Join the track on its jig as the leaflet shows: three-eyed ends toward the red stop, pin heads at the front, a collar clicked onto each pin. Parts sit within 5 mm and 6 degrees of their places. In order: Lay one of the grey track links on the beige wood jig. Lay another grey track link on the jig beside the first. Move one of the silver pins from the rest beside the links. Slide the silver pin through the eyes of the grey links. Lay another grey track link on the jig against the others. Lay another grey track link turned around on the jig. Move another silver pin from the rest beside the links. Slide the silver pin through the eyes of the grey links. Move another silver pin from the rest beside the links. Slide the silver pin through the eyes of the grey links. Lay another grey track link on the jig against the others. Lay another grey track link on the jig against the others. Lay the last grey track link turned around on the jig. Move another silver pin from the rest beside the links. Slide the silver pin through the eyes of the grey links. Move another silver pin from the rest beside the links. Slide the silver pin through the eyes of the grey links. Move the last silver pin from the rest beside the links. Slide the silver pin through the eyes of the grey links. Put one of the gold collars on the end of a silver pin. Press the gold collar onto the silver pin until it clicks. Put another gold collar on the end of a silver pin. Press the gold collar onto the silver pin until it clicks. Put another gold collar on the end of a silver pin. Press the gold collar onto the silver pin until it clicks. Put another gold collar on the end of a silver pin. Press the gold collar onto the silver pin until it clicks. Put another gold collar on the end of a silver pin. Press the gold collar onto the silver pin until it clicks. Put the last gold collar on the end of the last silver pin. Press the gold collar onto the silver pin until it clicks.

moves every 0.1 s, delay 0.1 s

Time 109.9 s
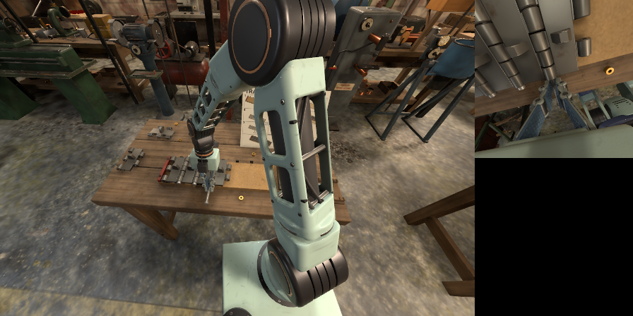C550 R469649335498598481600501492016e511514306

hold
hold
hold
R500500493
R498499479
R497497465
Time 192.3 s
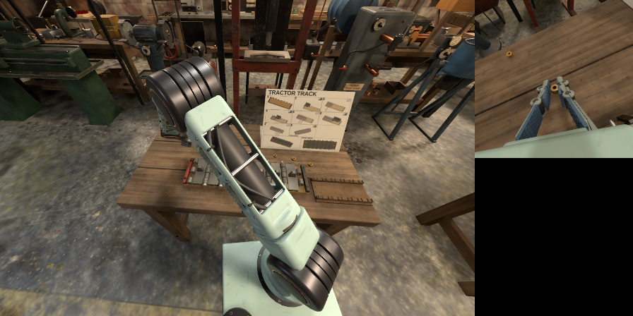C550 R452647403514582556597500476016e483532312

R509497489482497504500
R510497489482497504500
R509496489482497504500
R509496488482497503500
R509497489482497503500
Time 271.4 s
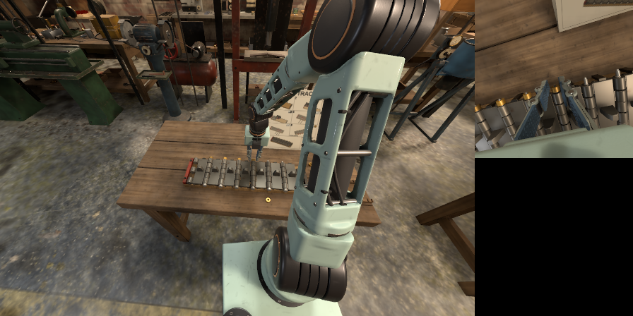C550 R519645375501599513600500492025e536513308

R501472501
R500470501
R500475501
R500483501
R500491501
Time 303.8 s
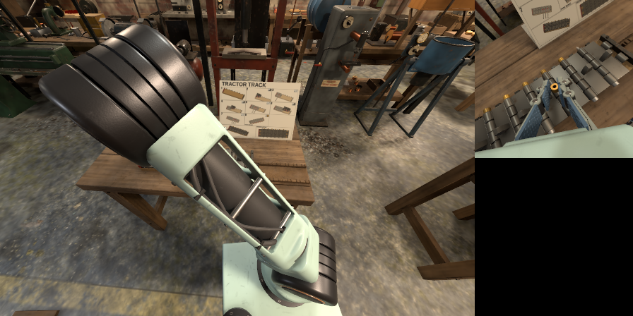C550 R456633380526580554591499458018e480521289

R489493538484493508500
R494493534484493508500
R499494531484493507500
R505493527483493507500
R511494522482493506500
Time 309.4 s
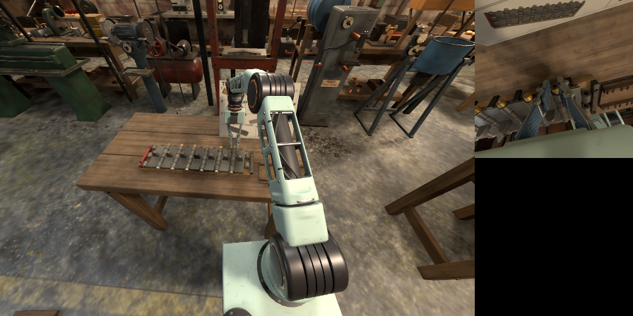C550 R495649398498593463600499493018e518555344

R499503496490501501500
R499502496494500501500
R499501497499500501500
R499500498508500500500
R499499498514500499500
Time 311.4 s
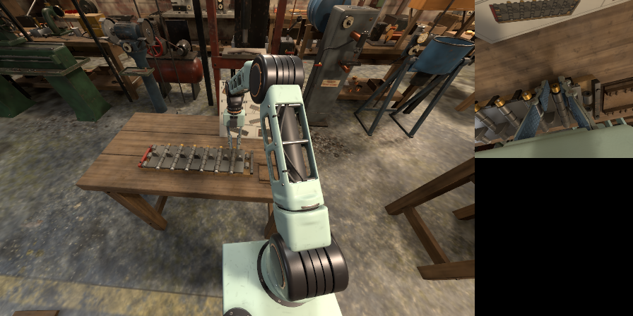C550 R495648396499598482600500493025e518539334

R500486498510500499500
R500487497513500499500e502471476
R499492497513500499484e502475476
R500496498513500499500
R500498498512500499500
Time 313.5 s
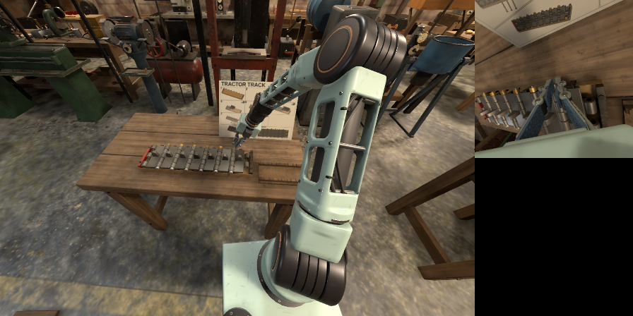C550 R496646395467593516594535493007e538523322

R490514494497499480500
R492515494497499481500
R493515494497500481500
R494516494497500481500
R496516494496500481500
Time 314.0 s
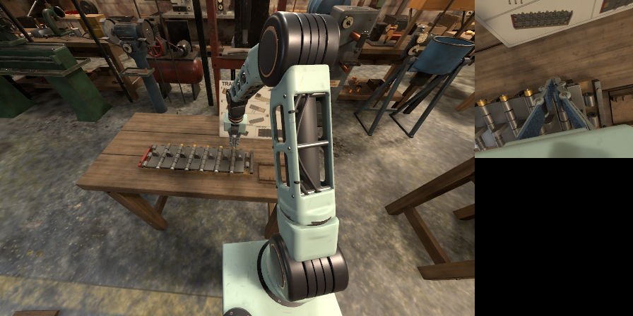C550 R494645395503599513600498493007e513523320

R497517494496500481500
R499517493497500482500
R500516493497501481500
R502516493497501483500
R505514493498501497500
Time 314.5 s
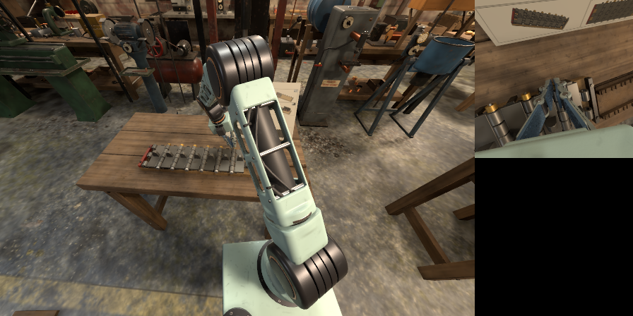C550 R492646395537592510593463493007e494533321

R509513493499501512500
R510513492499500519500
R509514492499500519500
R507515492498501518500
R506516492498501518500
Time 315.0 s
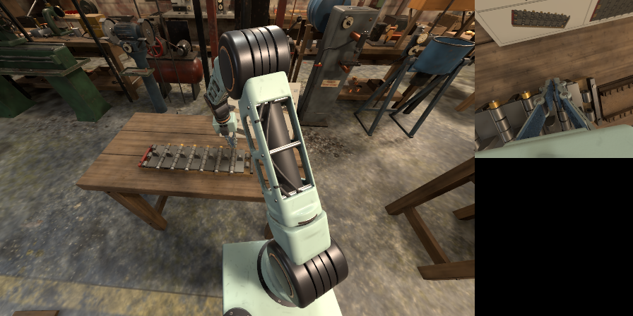C550 R494645395514598513599487493007e510524320

R505516492498500519500
R503516492498500518500
R502516492498500517500
R500516492499499515500
R496515492498499502500
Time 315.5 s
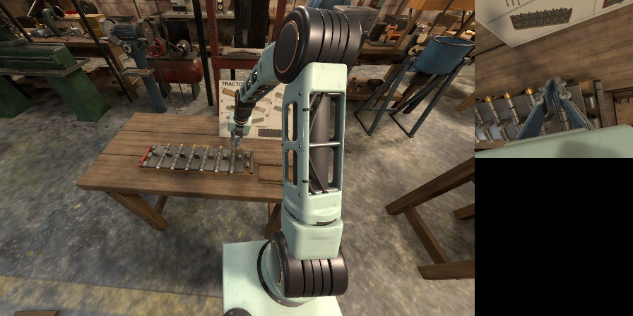C550 R496645394479597515597522493007e533521320

R492514493496500488500
R492508496495499481500
R495502500496499482500
R498500502498500489500
R499499502500501496518
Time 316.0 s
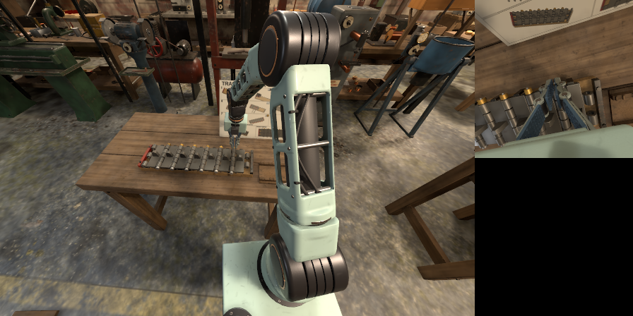C550 R495645394499599511600501493007e517522319

hold
hold
hold
R500501500
R500503500
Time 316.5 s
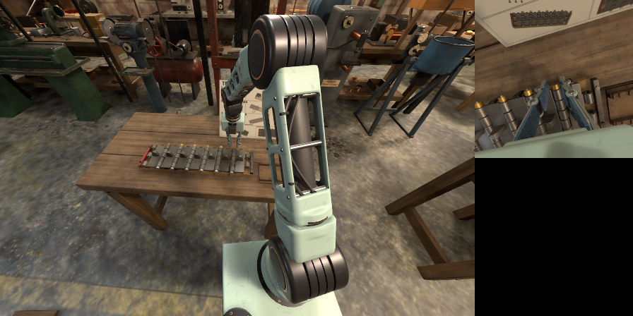C550 R495644394501599512600500492025e516522319

R500505500
R500506500
R500505500
hold
hold
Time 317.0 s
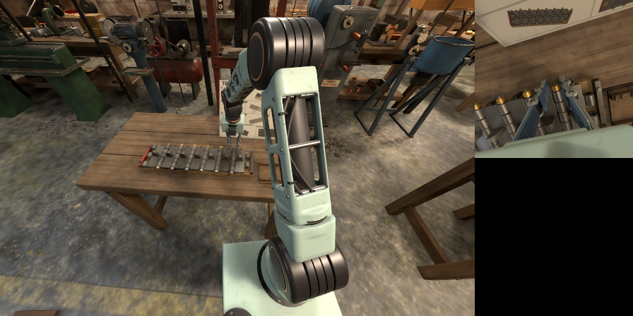C550 R495647394501599512600500492025e516523320

R500500499500500500475
hold
hold
hold
hold
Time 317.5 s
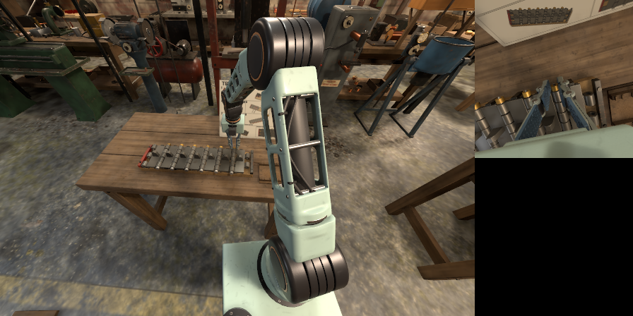C550 R495647394501599512600500492018e516523320

hold
R500500501
R500500502
R500500503
R500500504
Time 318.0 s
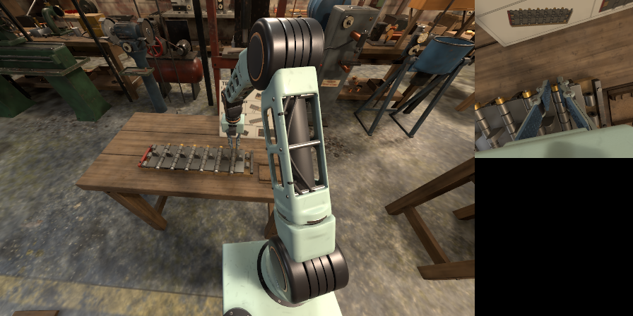C550 R495647395501599511600500492018e516524321

R500500505
hold
hold
R500500503
R500500501501499500510
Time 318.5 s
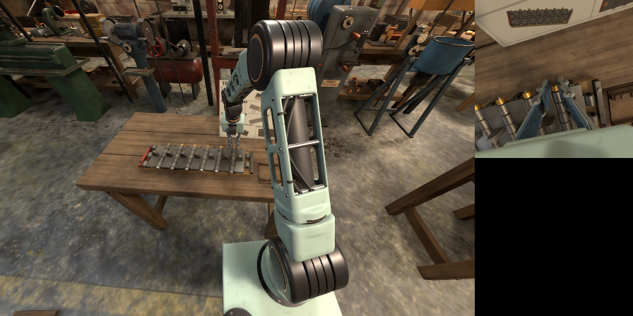C550 R495647395501599511600500492018e516524321

R500500501501499500507
hold
hold
R500498500
R500485500
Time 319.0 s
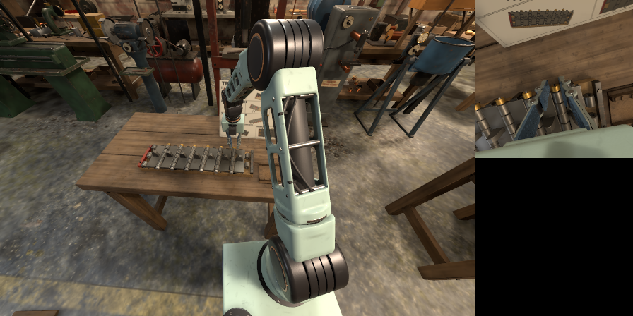C550 R495646395501599511600500493025e516524321

R500470498500500500506
R499460488499500500500
R498456477497500500511
R497457471496500500500
R498460470496500500504
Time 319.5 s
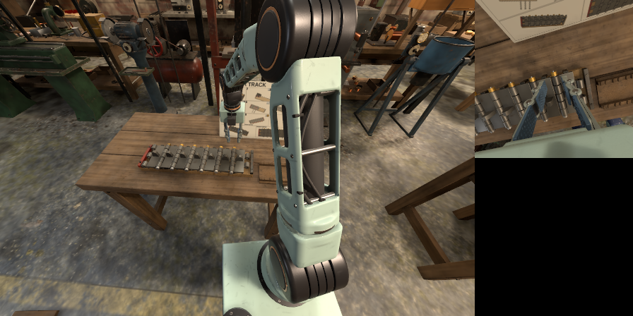C550 R494625386501600509600500493038e519514308

R498469475496500500500
R499479482
R499490491498500500500
hold
hold
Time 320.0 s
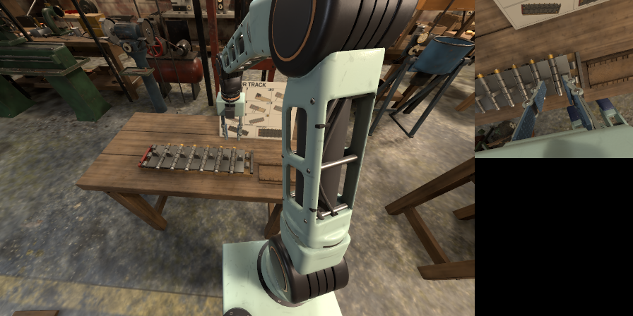C550 R494615378500600505600500493041e520509300

hold
hold
hold
hold
hold
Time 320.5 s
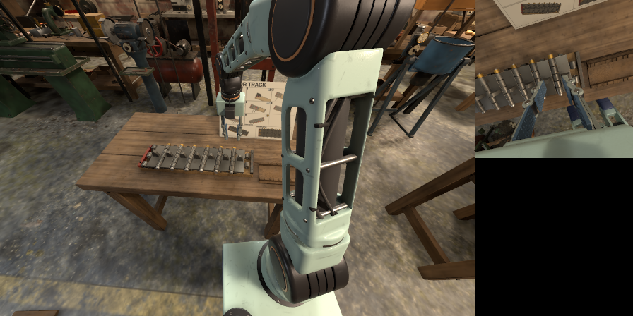C550 R494615378500600505600500493041e520509300

hold
hold
hold
hold
hold
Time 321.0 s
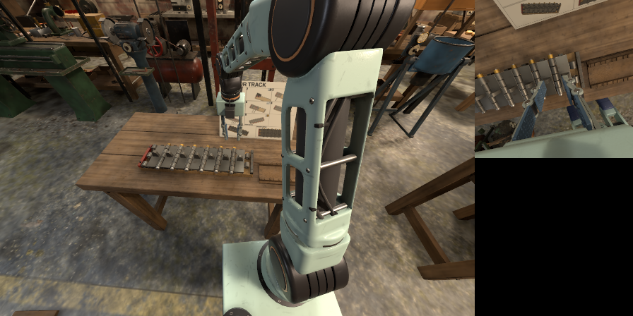C550 R494615378500600505600500493041e520509300

done
